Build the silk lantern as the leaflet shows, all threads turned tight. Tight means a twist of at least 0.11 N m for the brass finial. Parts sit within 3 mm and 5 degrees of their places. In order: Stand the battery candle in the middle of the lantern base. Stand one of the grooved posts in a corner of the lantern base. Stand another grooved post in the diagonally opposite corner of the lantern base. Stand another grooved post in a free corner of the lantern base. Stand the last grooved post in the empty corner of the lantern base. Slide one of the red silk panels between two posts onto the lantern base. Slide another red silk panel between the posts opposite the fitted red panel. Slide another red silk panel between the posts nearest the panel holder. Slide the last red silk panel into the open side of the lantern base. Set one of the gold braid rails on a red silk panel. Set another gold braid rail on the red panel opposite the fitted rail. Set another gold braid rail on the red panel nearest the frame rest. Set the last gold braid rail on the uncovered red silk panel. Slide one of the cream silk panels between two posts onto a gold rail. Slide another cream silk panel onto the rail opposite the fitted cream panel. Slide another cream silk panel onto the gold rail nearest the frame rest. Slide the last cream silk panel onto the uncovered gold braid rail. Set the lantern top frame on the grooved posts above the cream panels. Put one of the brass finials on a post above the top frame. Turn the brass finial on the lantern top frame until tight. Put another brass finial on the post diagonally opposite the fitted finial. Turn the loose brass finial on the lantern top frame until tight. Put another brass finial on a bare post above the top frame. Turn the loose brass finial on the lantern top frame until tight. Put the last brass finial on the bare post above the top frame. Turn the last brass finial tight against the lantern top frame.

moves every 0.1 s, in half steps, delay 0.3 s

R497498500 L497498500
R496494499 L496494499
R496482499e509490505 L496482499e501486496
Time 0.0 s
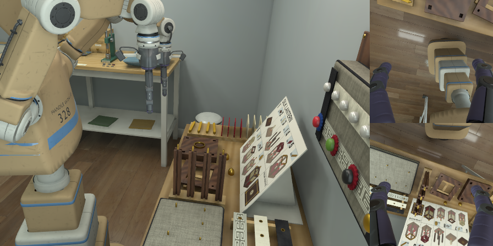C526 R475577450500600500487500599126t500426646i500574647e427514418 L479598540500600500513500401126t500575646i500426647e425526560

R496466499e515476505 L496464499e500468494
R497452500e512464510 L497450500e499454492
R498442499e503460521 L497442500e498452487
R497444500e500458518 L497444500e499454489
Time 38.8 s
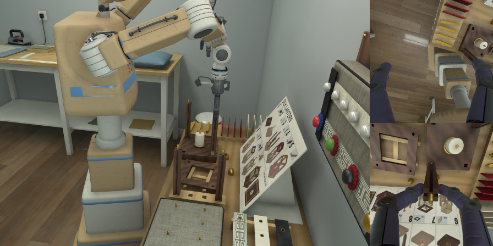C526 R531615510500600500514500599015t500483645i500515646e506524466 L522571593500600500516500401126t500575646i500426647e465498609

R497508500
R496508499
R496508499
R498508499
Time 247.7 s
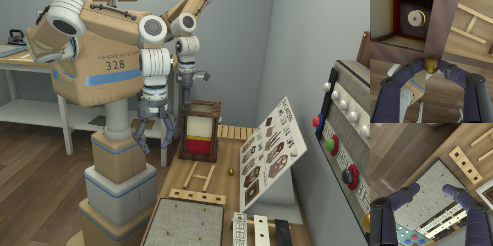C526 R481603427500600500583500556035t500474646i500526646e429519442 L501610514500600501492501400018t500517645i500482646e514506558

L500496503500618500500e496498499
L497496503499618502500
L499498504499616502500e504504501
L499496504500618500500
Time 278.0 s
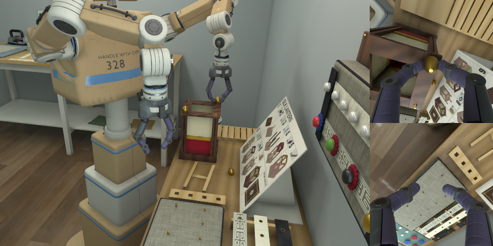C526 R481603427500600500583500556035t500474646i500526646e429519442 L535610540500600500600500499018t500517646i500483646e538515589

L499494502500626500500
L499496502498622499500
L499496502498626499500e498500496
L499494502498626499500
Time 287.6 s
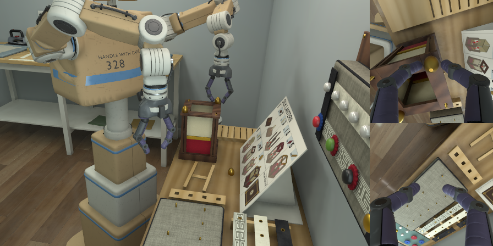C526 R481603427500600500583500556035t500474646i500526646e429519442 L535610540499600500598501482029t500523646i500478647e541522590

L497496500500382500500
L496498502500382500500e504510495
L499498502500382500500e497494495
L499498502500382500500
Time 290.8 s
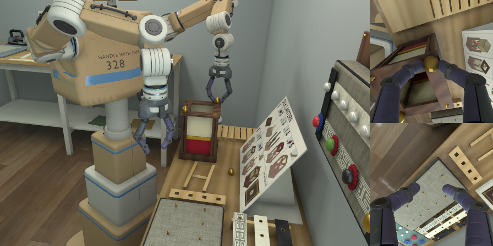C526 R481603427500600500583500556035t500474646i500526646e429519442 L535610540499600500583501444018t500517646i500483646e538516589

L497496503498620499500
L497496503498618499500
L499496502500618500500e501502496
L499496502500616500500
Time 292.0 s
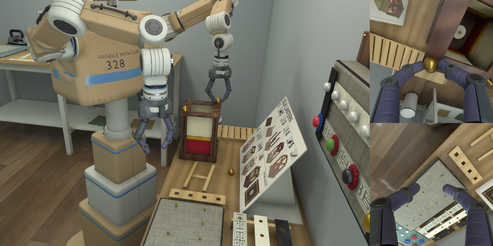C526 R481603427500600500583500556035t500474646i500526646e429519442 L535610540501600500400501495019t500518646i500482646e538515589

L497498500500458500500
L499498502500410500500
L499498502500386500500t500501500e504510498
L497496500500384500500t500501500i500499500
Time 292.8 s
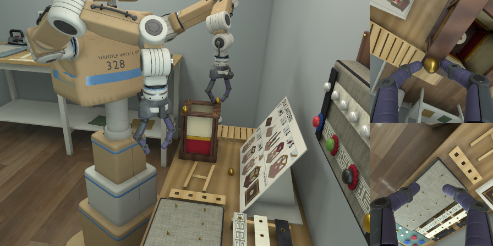C526 R481603427500600500583500556035t500474646i500526646e429519442 L535610540500600500422500438029t500523646i500477647e539517589

L497498500500380500500
L496496502500382500500
L496496502500382500500
L497498500500384500500
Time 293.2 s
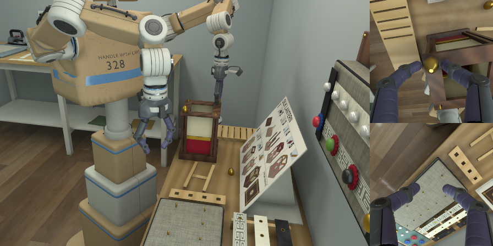C526 R481603427500600500583500556035t500474646i500526646e429519442 L535610540500600500494500400029t500523646i500477647e540519590

L499498502501380498500e498498493
L499498502501382498500e495488493
L496496502500382500500
L496496502500382500500
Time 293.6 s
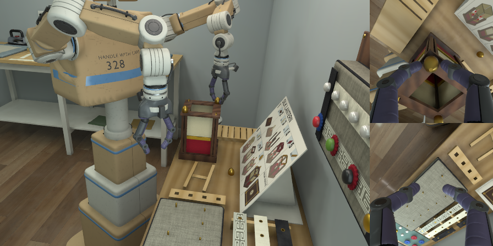C526 R481603427500600500583500556035t500474646i500526646e429519442 L535610540499600500571501430029t500523646i500477647e541521590

L499498502500382500500e500500497
L499498502500382500500t500495500i500505500e495492496
L497496500500382500500
L496496502500390500500t500495500i500505500
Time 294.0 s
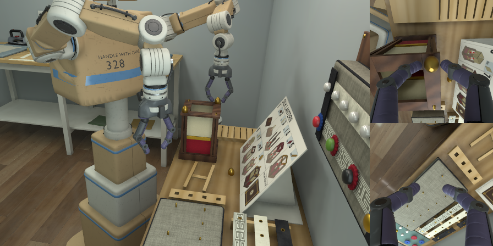C526 R481603427500600500583500556035t500474646i500526646e429519442 L535610540499600500600501506029t500523646i500477647e541521590

L497498500500430500500t500495500i500505500
Lt500496498i500506498
L497498503500494500500t500490496i500515494
Lt500488495i500518492
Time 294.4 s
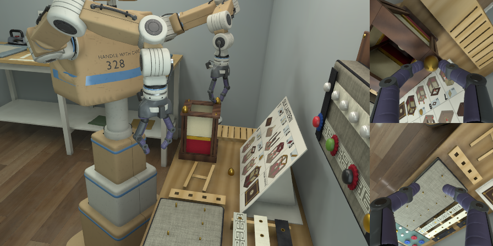C526 R481603427500600500583500556035t500474646i500526646e429519442 L535610540499600500571501570022t500519647i500481647e541522590

Lt500493498i500511496
L497496500500508500500t500492497i500512495
L497496500500548500500t500490496i500515494
L497498500500590500500i500516494e494488492
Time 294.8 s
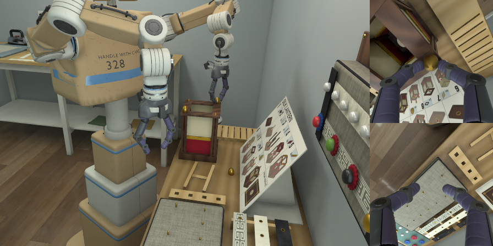C526 R481603427500600500583500556035t500474646i500526646e429519442 L535610540499600500570501572019t500517646i500482646e541522591

L497498500500614500500t500489496i500517494
L499496502500618500500t500487495i500521492
L497496503500616500500t500484493i500524489
L497496503498620499500t500482492i500527487e491486492
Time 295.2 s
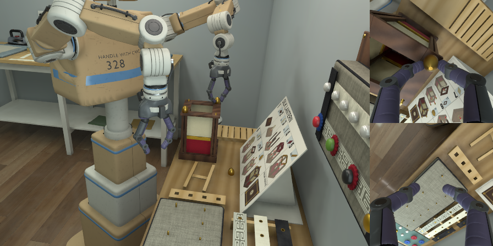C526 R481603427500600500583500556035t500474646i500526646e429519442 L535610540499600500596501527019t500517646i500482646e540520590

L497496503498616499500t500480491i500530485
L499496502500614500500t500478489i500533482
L499496502500600500500t500477489i500535481
L500496503500584500500
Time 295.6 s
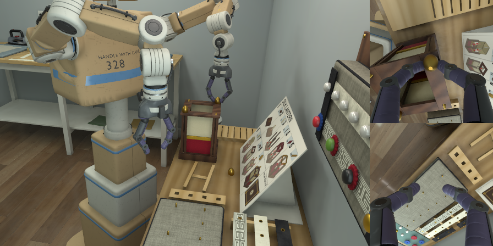C526 R481603427500600500583500556035t500474646i500526646e429519442 L535610540500600500585500447018t500516645i500482646e539518589

L500496503500568500500
L499496502500554500500e494490495
L499496502498546499500
L499496502498540499500
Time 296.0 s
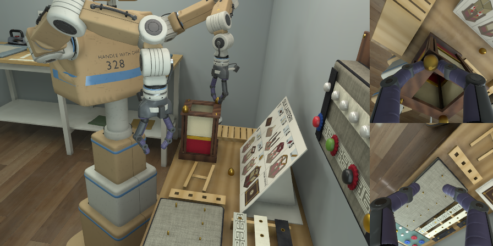C526 R481603427500600500583500556035t500474646i500526646e429519442 L535610540499600501538501408017t500516645i500483646e538517589

L499496502500538500500
L499496502500534500500t500479490i500531484
L499496502500532500500t500485494i500523490
L499496502500530500500
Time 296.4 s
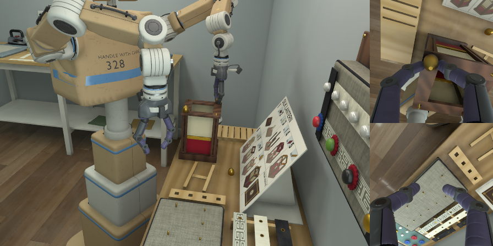C526 R481603427500600500583500556035t500474646i500526646e429519442 L535610540500600501508501400017t500516645i500483646e538515588

L499496502500528500500t500483492i500527487e507512501
L499496502500524500500t500480491i500530485
L499496502500524500500t500478489i500533482
L499496502498524499500t500477489i500534481
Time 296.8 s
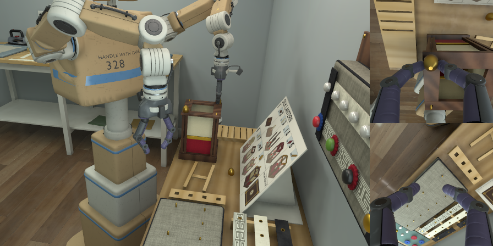C526 R481603427500600500583500556035t500474646i500526646e429519442 L535610540500600501486501401018t500517646i500483646e538516589

L499496502498524499500
L499496502500524500500
L497496500500518500500
L497496500500512500500
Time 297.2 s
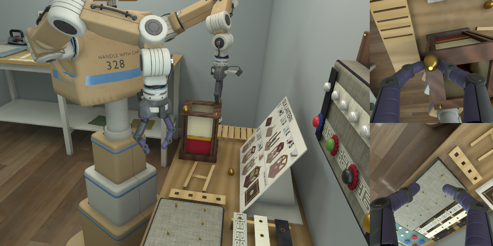C526 R481603427500600500583500556035t500474646i500526646e429519442 L535610540500600500470500405017t500516645i500483646e538516589

L499496502500508500500
L500496500500508500500
L498496499498508499500
L497496500498510499500
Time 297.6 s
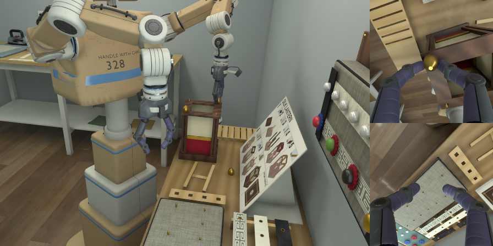C526 R481603427500600500583500556035t500474646i500526646e429519442 L535610540500600501461501408017t500516645i500483646e538516589

L497496500500510500500
L499496502500510500500
L498496499500508500500
L498496499500508500500
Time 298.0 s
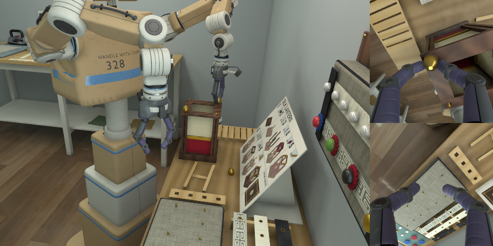C526 R481603427500600500583500556035t500474646i500526646e429519442 L535610540500600500455500411017t500516645i500483646e538516589

L497496500500508500500
L497496500498510499500
L497496500498510499500
L498496499500508500500
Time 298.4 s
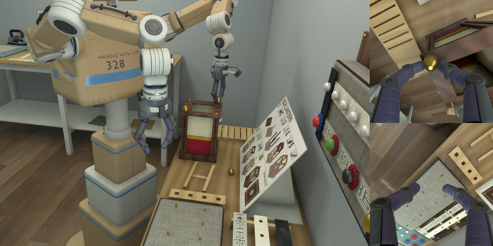C526 R481603427500600500583500556035t500474646i500526646e429519442 L535610540500600501450501413017t500516645i500483646e538516589

L498496499500508500500
L497496500500510500500
L497496500500510500500
L497496500500510500500
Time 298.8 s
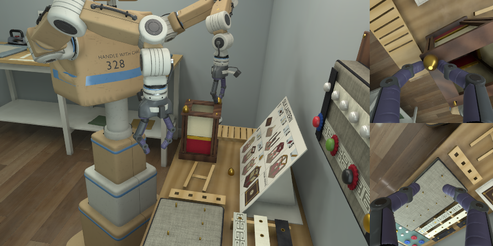C526 R481603427500600500583500556035t500474646i500526646e429519442 L535610540500600501446501416017t500516645i500483646e538516589

L498496499500516500500
L498496499498522499500
L497496500498524499500
L497496500500526500500
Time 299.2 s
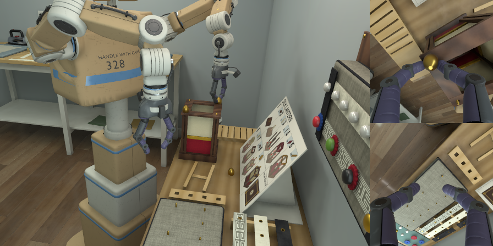C526 R481603427500600500583500556035t500474646i500526646e429519442 L535610540500600501439501421017t500516645i500483646e538515589

L496498499500526500500
L496496499500524500500e505510497
L497496500500496500500e501502496
hold
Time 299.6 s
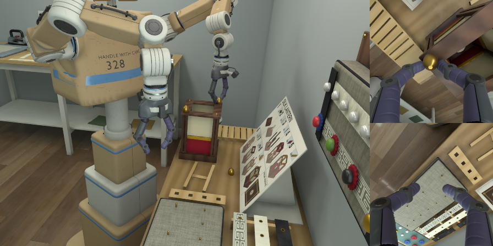C526 R481603427500600500583500556035t500474646i500526646e429519442 L535610540500600501427501432016t500516645i500483646e538515589

hold
L497498500
hold
hold
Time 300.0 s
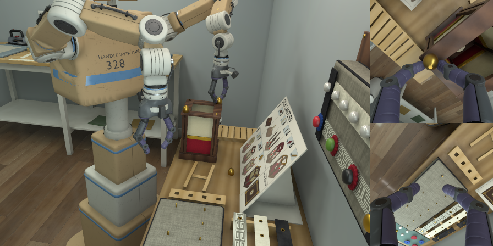C526 R481603427500600500583500556035t500474646i500526646e429519442 L535610540500600501428501431016t500516645i500483646e538515589

L497498500500506500500
L497498500500512500500
L497498500500514500500
L497498500500514500500
L497498500500516500500
L497498500500498500500
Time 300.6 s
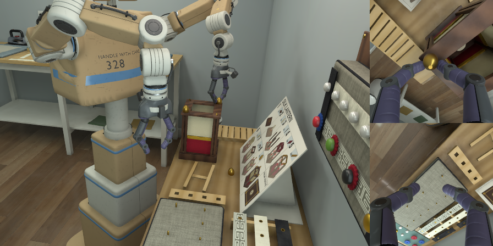C526 R481603427500600500583500556035t500474646i500526646e429519442 L535610540500600501424501435016t500516645i500483646e538515589

hold
hold
hold
hold
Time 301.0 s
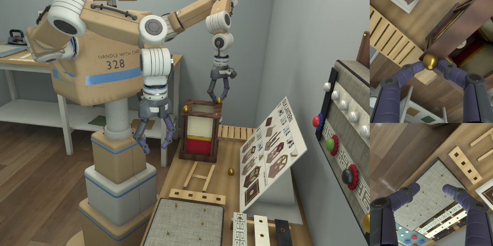C526 R481603427500600500583500556035t500474646i500526646e429519442 L535610540500600501423501437016t500516645i500483646e538515589

Lt500484493i500525488
Lt500495498i500508497
Lt500501500i500499500
Lt500503500i500497500
Lt500506500i500495500
Lt500509500i500493500
Li500493500
Li500496500
L497490503i500499500
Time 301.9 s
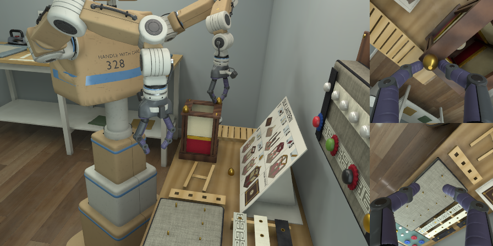C526 R481603427500600500583500556035t500474646i500526646e429519442 L535610540500600501423501436026t500521645i500478646e538515589

L497460503
L496432502
L497424500
L497438500
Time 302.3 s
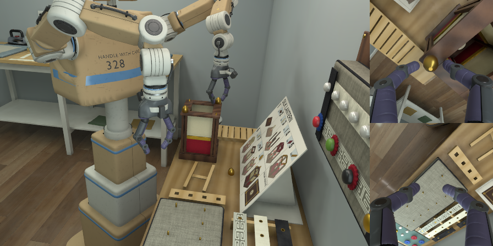C526 R481603427500600500583500556035t500474646i500526646e429519442 L535609540500600501423501436037t500527646i500473646e537514590

L497464500
L497486500
hold
hold
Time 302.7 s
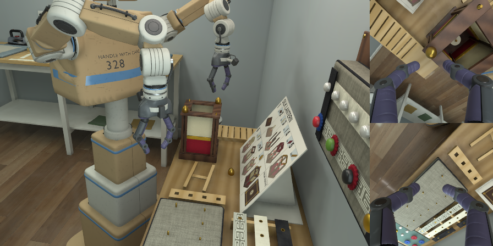C526 R481603427500600500583500556035t500474646i500526646e429519442 L535595540500600500423500436037t500527646i500473646e533508592

hold
hold
L497498503
hold
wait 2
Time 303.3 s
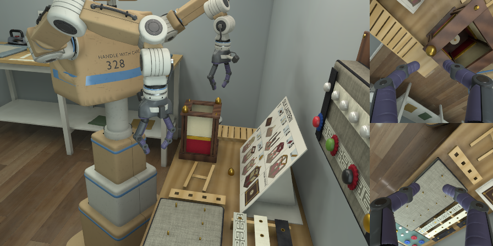C526 R481603427500600500583500556035t500474646i500526646e429519442 L535595540500600501423501436037t500527646i500473646e533507592

B499500505
B497499517
B493498535
B490496551
L496498505 B488496562
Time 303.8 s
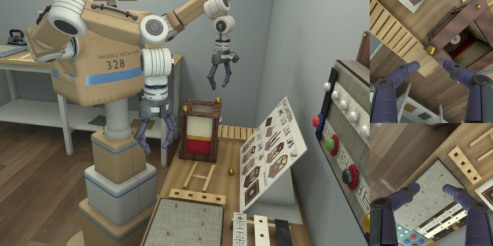C526 R483604428500600500582500557035t500474646i500526646e430519442 L535595542500600501424501435037t500527646i500473646e532508595

B487495568
B486495570
B487496566
B489497556
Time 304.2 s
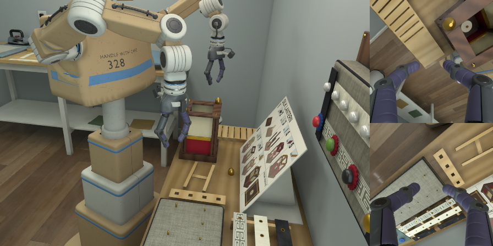C526 R498603441500600500571500570035t500474646i500526646e443519446 L530595562500600501436500423037t500527646i500474646e519508613

B491497543
B494498526
B499499513
B503500514
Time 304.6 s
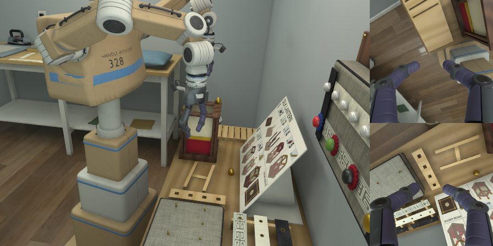C526 R510603456499600500559500581035t500474646i500526646e455519452 L522595581500600500449500414037t500527646i500474646e502508629

B507500528
B511500546
B514500559
B516501568
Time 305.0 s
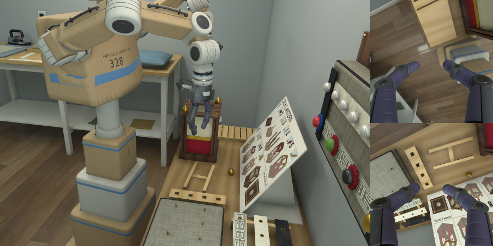C526 R515604461500600500554500584035t500474646i500526646e462519454 L520595586500600501454501411037t500527646i500474646e498508633

B517501570
B516501567
B515500561
B512500548
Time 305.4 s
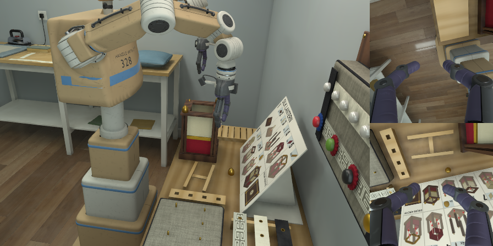C526 R537604479499600500538500592035t500474646i500526646e485519463 L519595603500600501471500404037t500527646i500474646e488508645

B507500531
B503500514
hold
hold
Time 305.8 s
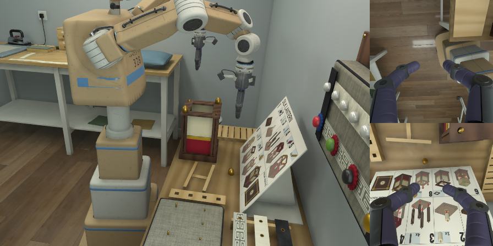C526 R551603496499600500525500597035t500474646i500526646e501519472 L515595616500600500485500401037t500527646i500474646e479508654

hold
hold
hold
hold
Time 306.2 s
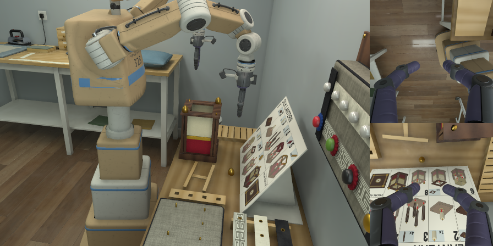C526 R551603497500600500524500597035t500474646i500526646e502519472 L515595616500600501486501401037t500527646i500474646e478508654

hold
R494512492500476500500
R490530484500448500500e507520485
R490548475500422500500e511534472
R488560471500408500500e512544468
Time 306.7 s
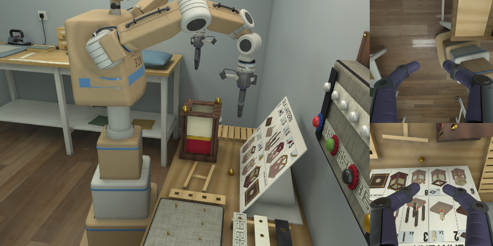C526 R551603497500600500523500597035t500474646i500526646e502519472 L515595616500600501486501401037t500527646i500474646e478508654

R488566471500400500500e510546469
R488566477501398498500e511548475
R490566481501396498500e510546482
R490568487500396500500e511550491
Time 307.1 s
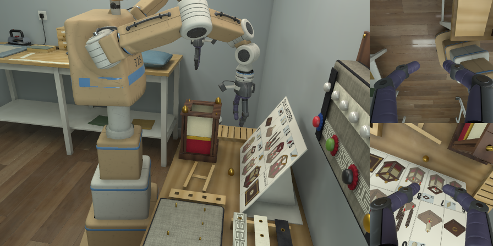C526 R549614492499600500467500594035t500474646i500526646e504527465 L515595616500600501486501401037t500527646i500474646e478508654

R493570489500396500500e511552496
R495568493500396500500e511556502
R495568493501398498500e509552502
R495570496501398498500e509552505
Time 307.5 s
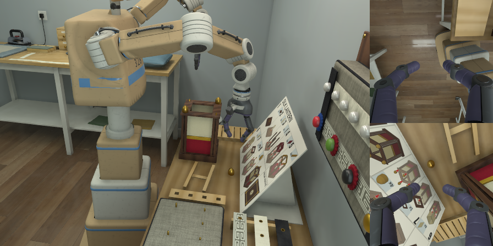C526 R548629488499600500412499547035t500474646i500526646e506537462 L515595616500600501486501401037t500527646i500474646e478508654

R496562499501406498500e505548512
R496556499500416497500e505548510
R497546500500440497500e505544510
R497534500500464500500
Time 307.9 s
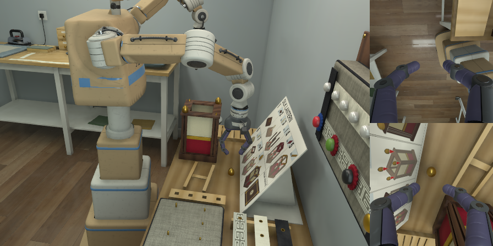C526 R548644487499600500403499477035t500474646i500526646e507547462 L515595616500600501486501401037t500527646i500474646e478507654

R497520500500484500500
hold
hold
hold
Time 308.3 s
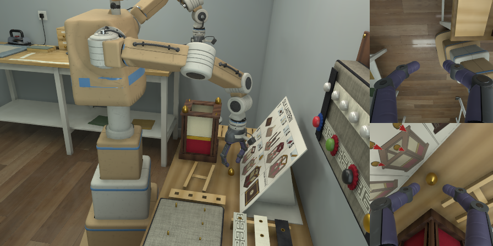C526 R547653487499600500418499442035t500474646i500526646e508553464 L515595616500600501486501401037t500527646i500474646e478508654

hold
hold
R498496499
hold
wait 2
